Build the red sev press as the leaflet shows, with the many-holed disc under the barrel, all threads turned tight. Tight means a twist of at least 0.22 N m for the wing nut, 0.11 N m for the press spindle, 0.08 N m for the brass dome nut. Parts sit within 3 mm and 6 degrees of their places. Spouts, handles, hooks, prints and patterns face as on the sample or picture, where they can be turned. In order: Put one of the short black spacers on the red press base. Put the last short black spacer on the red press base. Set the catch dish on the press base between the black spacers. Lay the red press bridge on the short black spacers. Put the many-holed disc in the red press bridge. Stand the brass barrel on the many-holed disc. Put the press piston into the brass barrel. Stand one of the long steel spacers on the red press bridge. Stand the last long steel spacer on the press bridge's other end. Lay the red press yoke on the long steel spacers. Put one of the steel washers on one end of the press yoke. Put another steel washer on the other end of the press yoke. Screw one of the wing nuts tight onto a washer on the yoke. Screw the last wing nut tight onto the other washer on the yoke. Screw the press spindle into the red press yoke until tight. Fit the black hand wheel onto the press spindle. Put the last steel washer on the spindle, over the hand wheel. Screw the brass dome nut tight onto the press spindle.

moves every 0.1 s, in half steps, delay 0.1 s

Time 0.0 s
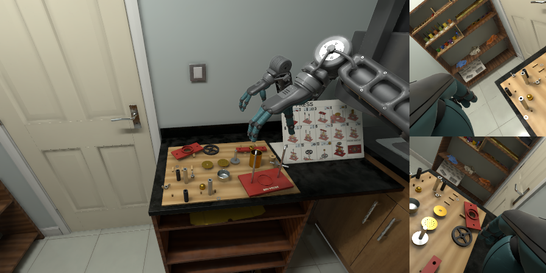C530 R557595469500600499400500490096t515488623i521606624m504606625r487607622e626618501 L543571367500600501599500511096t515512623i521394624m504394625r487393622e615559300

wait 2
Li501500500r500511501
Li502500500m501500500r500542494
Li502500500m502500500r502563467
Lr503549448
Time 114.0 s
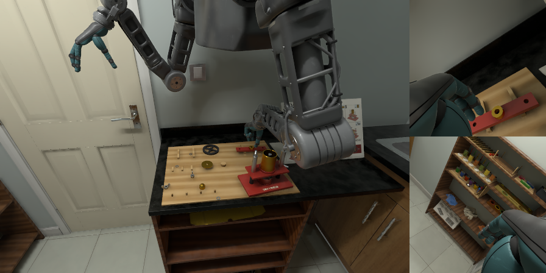C530 R401535425500600500406500465096t515488623i521606624m504606625r487607622e460558474 L556632448500600501516501401044t515482624i524424625m506423626r490460566e552558338

L511542563500522500500
L508526541500514497500
L506514516
L501504507
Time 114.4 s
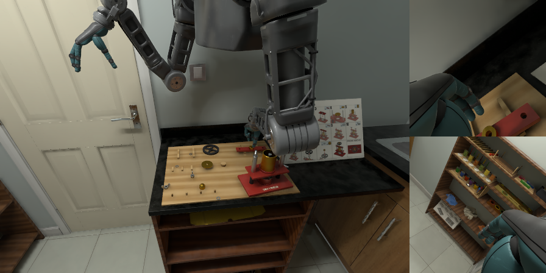C530 R401535425500600500406500465096t515488623i521606624m504606625r487607622e460558474 L558638458500600500504500400044t515482624i524424625m506423626r490460566e547560349

L500500500500500500500
hold
L500502500
L500510500
L500520500
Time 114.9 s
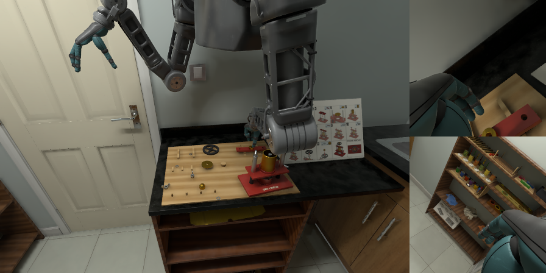C530 R401535425500600499406500465096t515488623i521606624m504606625r487607622e460558474 L558639458500600500504500400044t515482624i524424625m506423626r490460566e547560349

L500532500
L500540500
L501534499
L500520500t500494500i500506500m500507500
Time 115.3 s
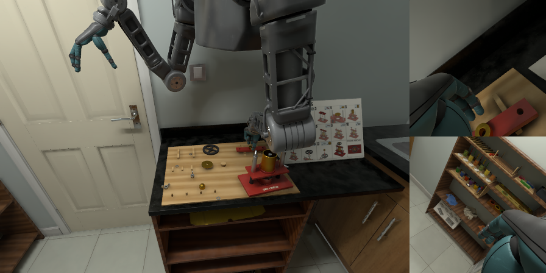C530 R401535425500600499406500465096t515488623i521606624m504606625r487607622e460558474 L558645458500600500504500400044t515482624i524424625m506423626r490460566e547560352

L500510500t500498500i500501500m500502499
Lt501491499i499504500m500504499r500500499
Lt500496500i500505500m500505500r500500501
Li500505500m500504500r500500501
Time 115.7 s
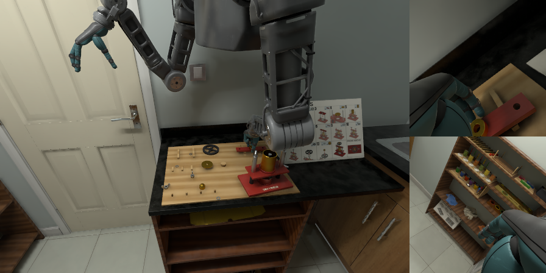C530 R401535425500600499406500465096t515488623i521606624m504606625r487607622e460558474 L558647458500600500504500400033t515476624i524428625m506428625r490460565e547560353

Lt500498501i500505500m500504500
Lt500497500i500505500m500505500
Lt500501500i500501500m500502500
Lt500492498i499503499m500502499r500500498
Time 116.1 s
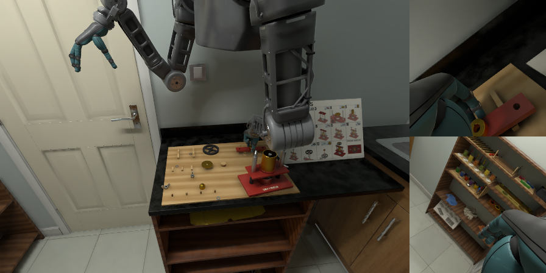C530 R401535425500600499406500465096t515488623i521606624m504606625r487607622e460558474 L558647458500600500504500400027t515475625i524433626m506433625r490460567e547560353

Lt501483496i499507498m500505498r500500497
Lt502478493i499509497m500508496r500500497
L500498500t502480494i499510497r500500497
L500488500t502480494i499511497m499510497r500500497e495502494
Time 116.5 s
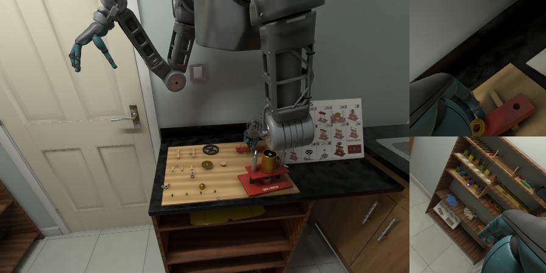C530 R401535425500600499406500465096t515488623i521606624m504606625r487607622e460558474 L558647458500600500504500400025t515473624i524433625m507433625r490460563e547560353

L500474497r500500497e494502484
L501450480500498500500r500500497e502498460
L502430460500496500500r500499497e512494435
L505422434500494500500e517486412
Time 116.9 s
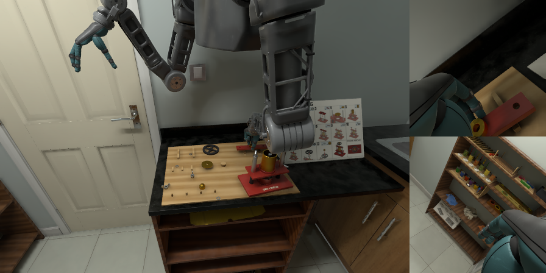C530 R401535425500600500406500465096t515488623i521606624m504606625r487607622e460558474 L558640455500600500505500400025t515473624i524433625m506433625r490460560e547560345

L504424418500492500500
L505426410500490500500m500510496r500499498
L503428408500490500500
L503428408500492500500
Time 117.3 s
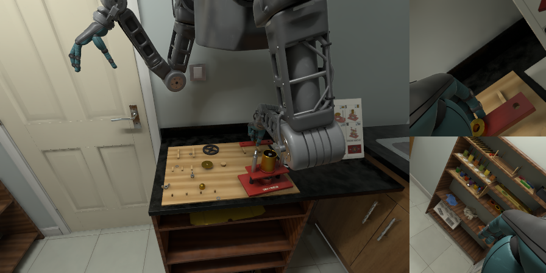C530 R401535425500600499406500465096t515488623i521606624m504606625r487607622e460558474 L559625439501600501511501401025t515473624i524433625m506433625r490458557e552554325

L505428407500492500500r500499499e521448403
L505428407499492501500e521440406
L505432407499490501500e522430408
L504440405500490500500
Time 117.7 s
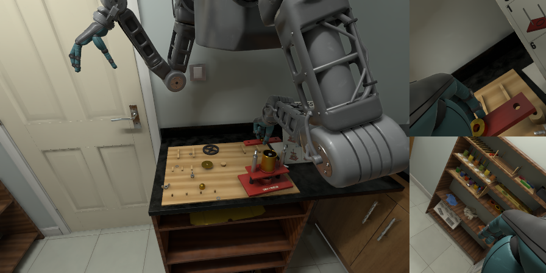C530 R401535425500600499406500465096t515488623i521606624m504606625r487607622e460558474 L560610420501600501517500401025t515473624i524433625m507433625r490457556e556542305

L504452405500490500500
L503472422
L504488448500496500500
L501498475
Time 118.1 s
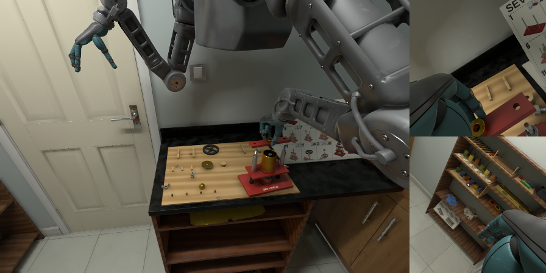C530 R401535425500600499406500465096t515488623i521606624m504606625r487607622e460558474 L561602403501600501522501403025t515473624i524434625m507433625r490457556e559527291

hold
hold
hold
hold
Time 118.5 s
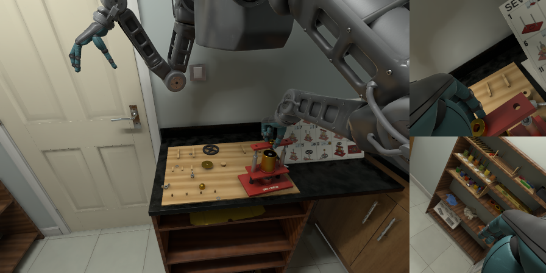C530 R401535425500600499406500465096t515488623i521606624m504606625r487607622e460558474 L561602401501600501523501403025t515473624i524434625m507433625r490457556e559525290

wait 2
L500500500
L500502500500498503500
L500504497
L500506497
L500510497
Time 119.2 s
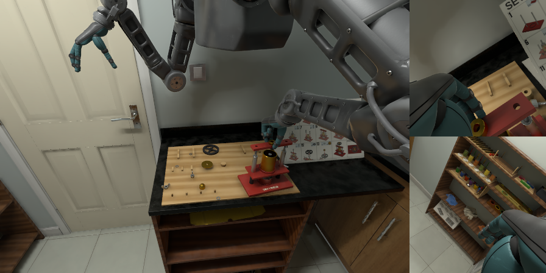C530 R401535425500600499406500465096t515488623i521606624m504606625r487607622e460558474 L561602400500600501524501403025t515473624i524434625m507433625r490457556e560525290

L500514500
L501512501
L500508500
L500504500
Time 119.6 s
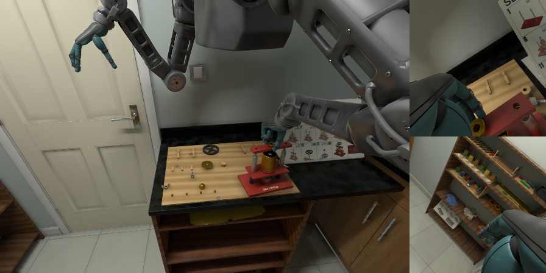C530 R401535425500600499406500465096t515488623i521606624m504606625r487607622e460558474 L561605400500600501524501403025t515473624i524434625m507433625r490457556e559526291

Lt503480494i498511497
hold
hold
L500504500
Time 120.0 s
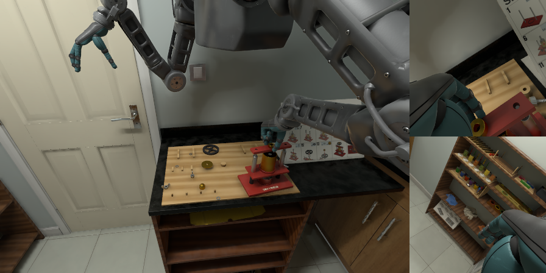C530 R401535425500600499406500465096t515488623i521606624m504606625r487607622e460558474 L561605400500600501524501403025t516473624i524433625m507433625r490457556e559526291

L500512500
L500518500
L500520500
L500516500
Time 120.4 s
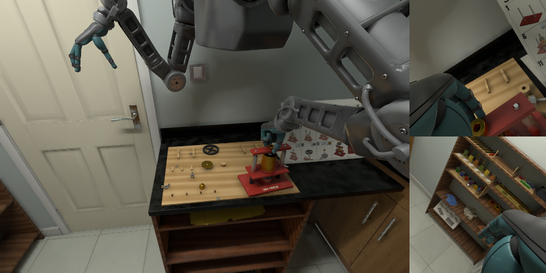C530 R401535425500600499406500465096t515488623i521606624m504606625r487607622e460558474 L561608400500600501524501403025t516473624i524433625m507433625r490457556e559527292

L500512500t502485496i499508498m499508497
Lt500495499i500503499m500503499
Lt500501500i500499500m500499500
Lt500503500i500496500m500496501
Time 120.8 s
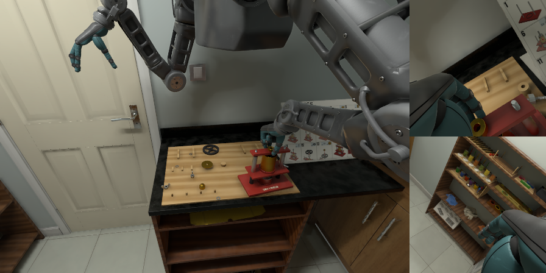C530 R401535425500600499406500465096t515488623i521606624m504606625r487607622e460558474 L561609401500600501524501403026t516474624i524433625m507433625r490457556e559528292

Lt500504500i500494500m500494500
Lt500505500i500494500m500494500r500502504
Lr500503506
Li500499500r500502507
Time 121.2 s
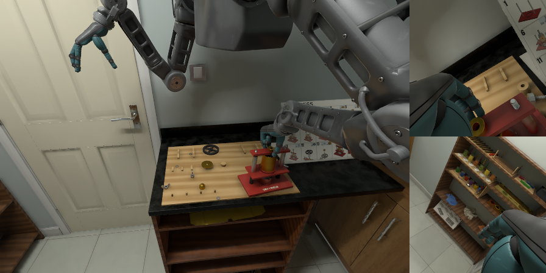C530 R401535425500600499406500465096t515488623i521606624m504606625r487607622e460558474 L561610400500600501524501403037t515479624i524427625m507427625r490459558e559528292

Lr500500506
hold
Lr500500502
Lr500500501
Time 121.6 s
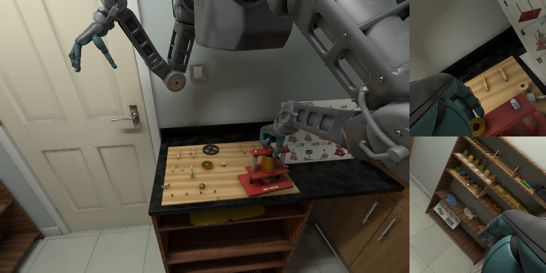C530 R401535425500600499406500465096t515488623i521606624m504606625r487607622e460558474 L561610400500600501524501403039t515480624i524426625m507426625r490460566e559528292

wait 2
L493500498
L483498496
L469496493
L461496492
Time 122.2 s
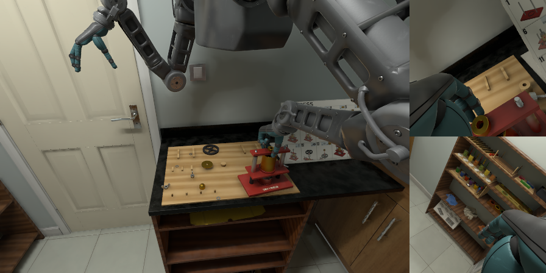C530 R401535425500600499406500465096t515488623i521606624m504606625r487607622e460558474 L558610400500600501524501403039t515480624i524426625m507426625r490460566e558528291

L463498495
L472498498e482506495
L484500501e486506499
L493502504
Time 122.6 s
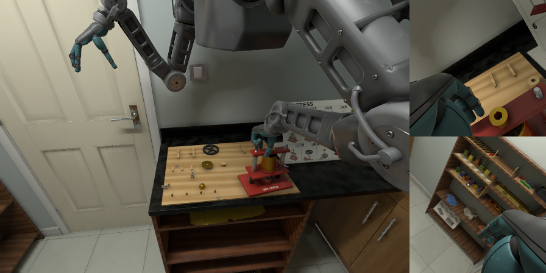C530 R401535425500600500406500465096t515488623i521606624m504606625r487607622e460558474 L552609399500600501524501403039t515480624i524426625m507426625r490460566e554528290

hold
L498504504
hold
hold
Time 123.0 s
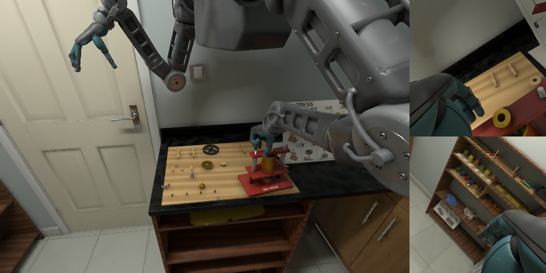C530 R401535425500600499406500465096t515488623i521606624m504606625r487607622e460558474 L551610400500600501524501403040t516481624i524426625m507426625r490460566e554529291

Lt499499500
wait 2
L500496497
L502490496
L502486493
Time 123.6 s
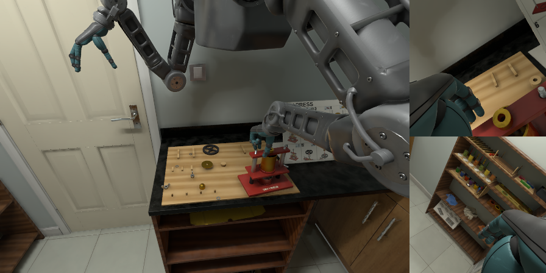C530 R401535425500600499406500465096t515488623i521606624m504606625r487607622e460558474 L551609399500600501524501403039t515480624i524426625m507426625r490460566e554529291

L502486493
L502490496
hold
hold
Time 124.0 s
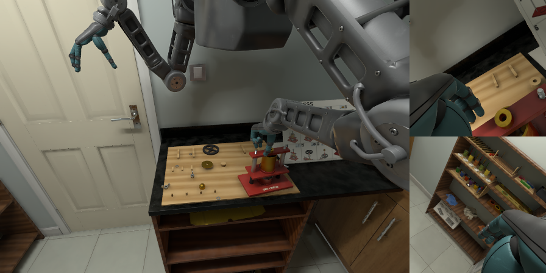C530 R401535425500600499406500465096t515488623i521606624m504606625r487607622e460558474 L552607398500600501524501403039t515480624i524426625m507426625r490460566e555527290

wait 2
Lt500504501i499495501m499504498
Lt500513502i497485502m498519487
Lt500524501i495476501m499526471
Lt501526498i493478498m501523457
Lt501518497i495485496m501512469
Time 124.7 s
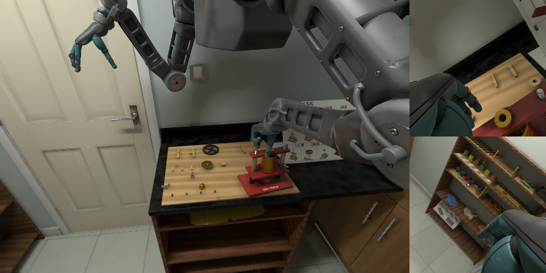C530 R401535425500600499406500465096t515488623i521606624m504606625r487607622e460558474 L552607398500600501524501403056t515499626i520405627m505450602r490460566e555527290

Li497493497m501501484
Lm500500493
hold
L499500499500502500500t500495501i500505500
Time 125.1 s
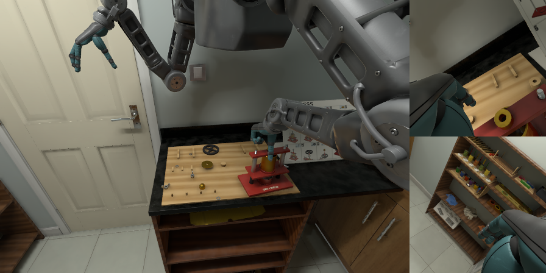C530 R401535425500600499406500465096t515488623i521606624m504606625r487607622e460558474 L552607398500600501524501403069t515511623i516399625m506456576r490460566e555527290

L490500495500512500500t500489501i500511500
L478498490500526500500t500486500
L463498485500544500500t500488496i500505497
L453496481500558500500t499490491i499508487e405510481
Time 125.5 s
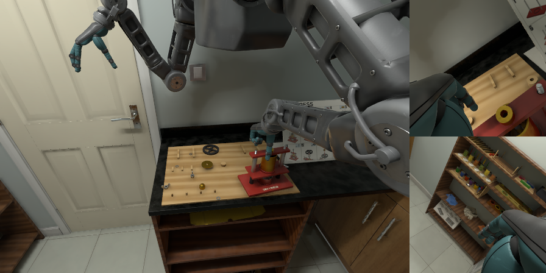C530 R401535425500600500406500465096t515488623i521606624m504606625r487607622e460558474 L549607397500600501512501401050t516498624i516411626m506456575r490460566e547528287

L447496477500568500500t500488483i500511482e399508486
L445494474499574499500t501489486i501510485e400508493
L442494474500578497500t501489492i502509494e381506502
L436498474500584497500t501490497i501509499
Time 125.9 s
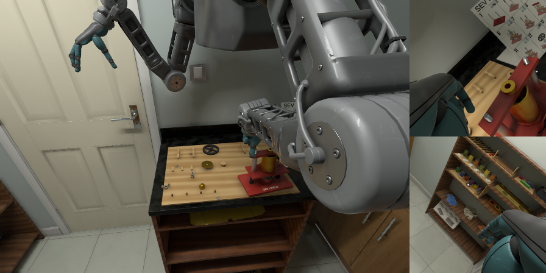C530 R402535425500600500406500465096t515488623i521606624m504606625r487607622e460558474 L537606392500600500466500406028t516483608i516424608m506456575r490460566e526529286

L432508472499588499500t500499499i501504499m500500499
L435532472499582499500t500501500i500503500
L443556476499572499500t500499500i500502500
L453576481499562499500
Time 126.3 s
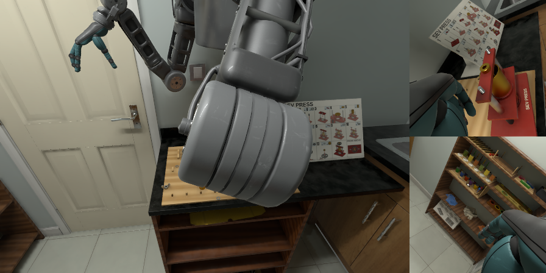C530 R401535425500600500406500465096t515488623i521606624m504606625r487607622e460558474 L524610386500600500420500440021t517479607i517430607m506456574r490460566e497529293

L458586484500556500500
L460592482500552500500t500495498i501505498m500500499r500500499e461532559
L460592482499550501500t500498500i500501500m500500501r500500501e484540557
L463588485499548501500t500497499i500503499m501500500r500500499
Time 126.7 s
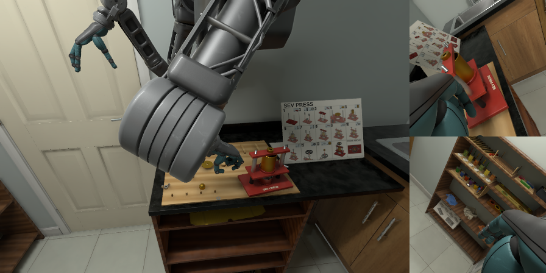C530 R401535425500600500406500465096t515488623i521606624m504606625r487607622e460558474 L515628382500600499403500475014t517474606i518434607m506456573r490460565e488535306

L464584487500546500500t500500501i499498501m500500501r500500501
L471568489500536500500i500498501e493528549
L482546492501524501500e511526528
L496522496e516518509
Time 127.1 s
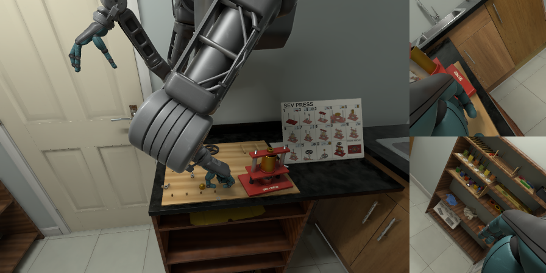C530 R401535425500600500406500465096t515488623i521606624m504606625r487607622e460558474 L508643379500600499400500503014t517474606i517432608m506456574r490460566e486541316

L497508497499504501500
hold
hold
hold
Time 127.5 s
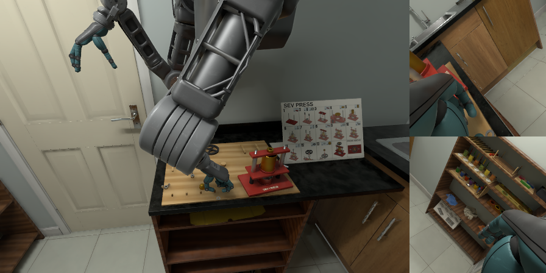C530 R401535425500600499406500465096t515488623i521606624m504606625r487607622e460558474 L507645379499600498400499507015t517474607i517432608m506456574r490460566e487542316

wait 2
L503506500
L503514500
L504526502
L504534502
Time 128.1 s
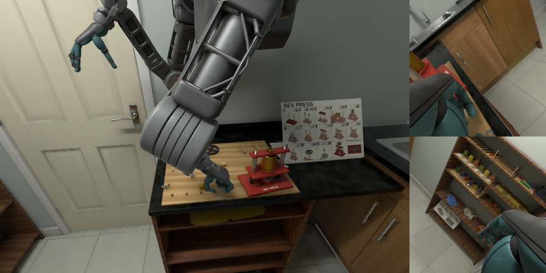C530 R401535425500600499406500465096t515488623i521606624m504606625r487607622e460558474 L508647379499600498400499507015t517474607i517432608m506456574r490460566e488543317

L504536502
L501534501
L500524500
L500514500
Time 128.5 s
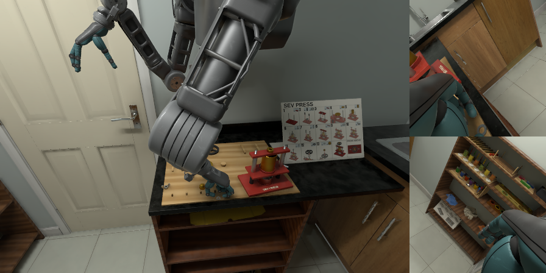C530 R401535425500600499406500465096t515488623i521606624m504606625r487607622e460558474 L508654379499600498400499507015t517474607i517432608m506456574r490460566e490546321

hold
hold
Lt501495500i500505500
hold
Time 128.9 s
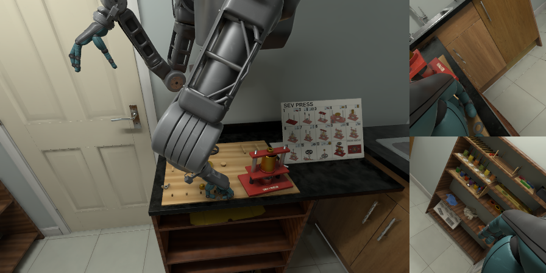C530 R401535425500600499406500465096t515488623i521606624m504606625r487607622e460558474 L508655379499600498400499507013t517473607i517433608m506456574r490460566e490546321

Li500505500
Li501505500
Lt500499500i501505500
Lt500498500i501505500
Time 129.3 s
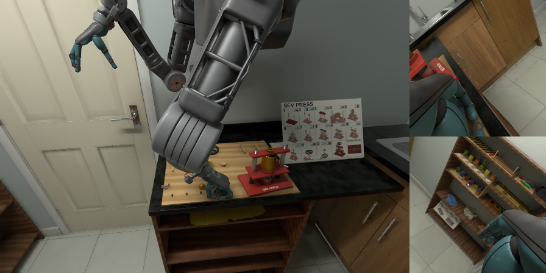C530 R401535425500600499406500465096t515488623i521606624m504606625r487607622e460558474 L508655379499600498400499507006t518469607i518439608m506456574r490460566e490546321

Lt500497500i500505500
Lt500497500i500505500
Lt500500499i500501500
Lt500498498i500502498m500500499r500500499
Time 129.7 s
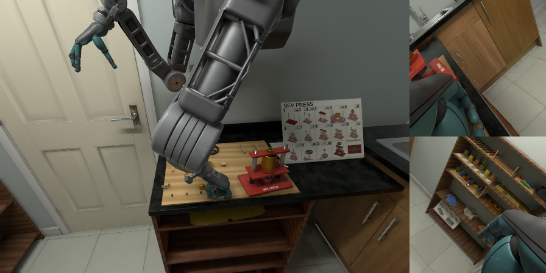C530 R401535425500600499406500465096t515488623i521606624m504606625r487607622e460558474 L508655379499600498400499507003t517467607i518442608m506456574r490460566e490546321

Lt501497497i501503497m500500497r500500497
hold
Lt500497498i501505498m500500497r500500497
Lm500500497r500500497
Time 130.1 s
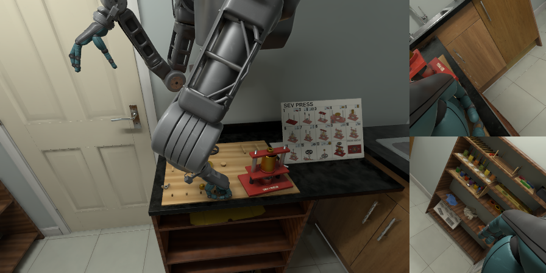C530 R401535425500600499406500465096t515488623i521606624m504606625r487607622e460558474 L508655379499600498400499507003t518467606i519441608m506456571r490460563e490546321

Lm500500497
Lm500500497r500500497
L500498500
L500496500m500500497r500499497
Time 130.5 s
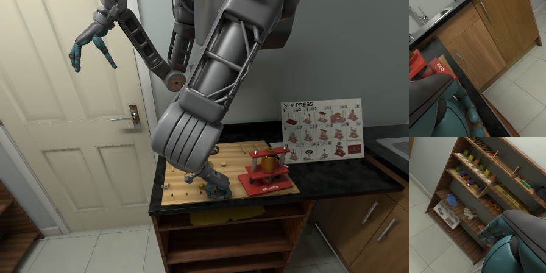C530 R401535425500600499406500465096t515488623i521606624m504606625r487607622e460558474 L508655379499600498400499507003t518467606i518441608m506456567r490459560e490546321

L500490500
L500484500
L501474501501498499500
L504462502501496499500
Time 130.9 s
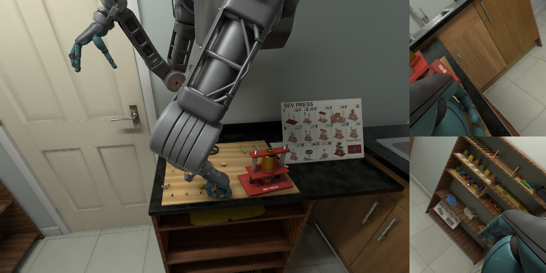C530 R401535425500600499406500465096t515488623i521606624m504606625r487607622e460558474 L508652379499600499400499506003t518467606i518441608m506456565r490459558e489545319

L515440505500488500500
L528420510500480500500
L539408513500472500500
L547406517500466500500e520474444
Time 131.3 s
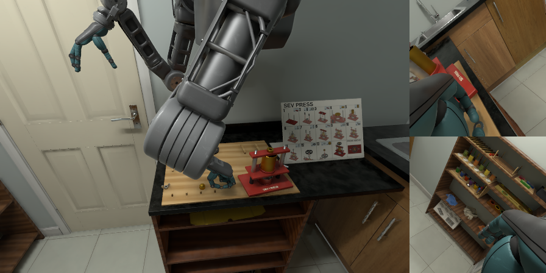C530 R401535425500600499406500465096t515488623i521606624m504606625r487607622e460558474 L513637381499600499400499493003t518467606i518441608m506456565r490459558e491540310

L551406518499464499500
L553408520499462499500
L558414523500456500500
L568420525500450500500
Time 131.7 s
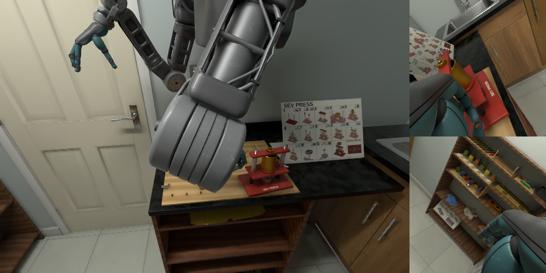C530 R401535425500600499406500465096t515488623i521606624m504606625r487607622e460558474 L524618385499600499406499466003t518467606i518441608m506456565r490459558e498536299

L579434528501444499500
L586448533501438499500
L593468535500430500500
L600484536500426500500
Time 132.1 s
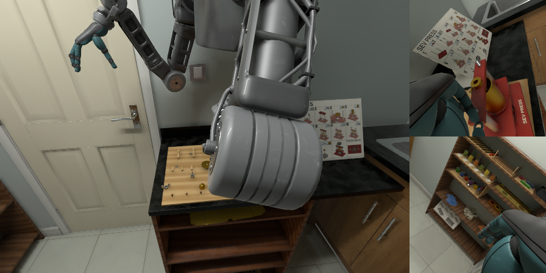C530 R401535425500600499406500465096t515488623i521606624m504606625r487607622e460558474 L542607392500600499428500430003t518467606i518441608m506456565r490459558e518536292

L600498536500426500500
L597502536500428500500
L593506535500432500500
L590506532501436501500
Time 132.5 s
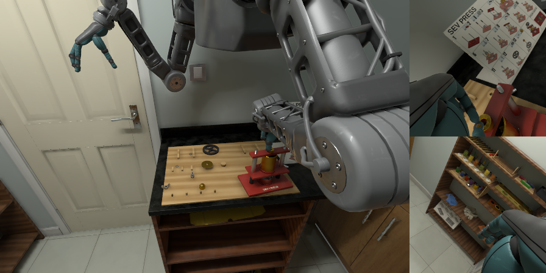C530 R401535425500600499406500465096t515488623i521606624m504606625r487607622e460558474 L562606400502600500471500404003t518467606i518441608m506456565r490459558e548533292

L577506525500446503500
L557504519500460503500
L532504512501476501500
Lt499498499i501506497m500499499r500499499
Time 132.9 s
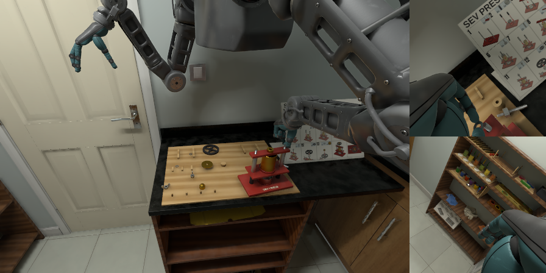C530 R402535425500600499406500465096t515488623i521606624m504606625r487607622e460558474 L575607404501600501500501400003t518467606i518441608m506456565r490459558e565528295

hold
hold
L500500500
hold
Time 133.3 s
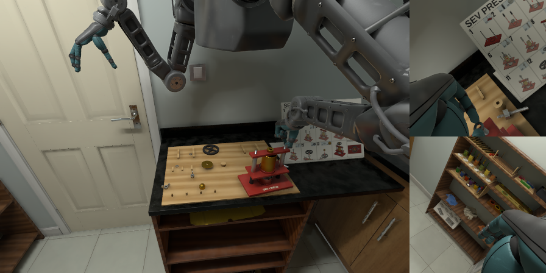C530 R401535425500600499406500465096t515488623i521606624m504606625r487607622e460558474 L575607404501600501501501400003t518467607i519442608m506455564r490458557e565527295

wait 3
L499502501
L500502503
hold
L501502501
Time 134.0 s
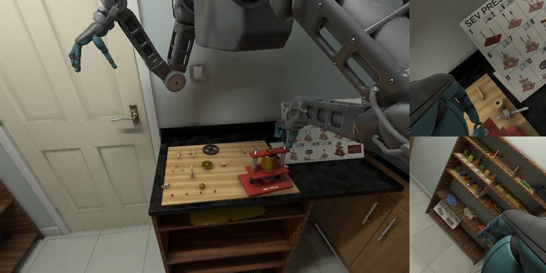C530 R401535425500600499406500465096t515488623i521606624m504606625r487607622e460558474 L575607405501600501500501400003t518467607i519442608m506455564r490458557e565528296

L500506500
L499510501
L499514501
L500518500
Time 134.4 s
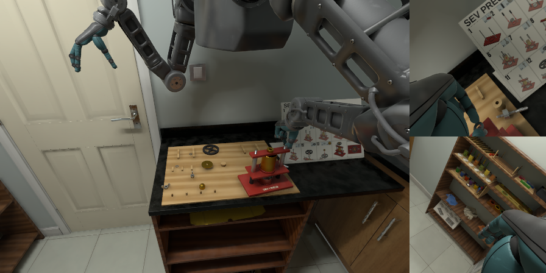C530 R401535425500600499406500465096t515488623i521606624m504606625r487607622e460558474 L575608405501600501500501400003t518467607i519442608m506455564r490458557e565529296

L501520499
L500516500
L500510500i501504498
L500506500t500499499i500501499
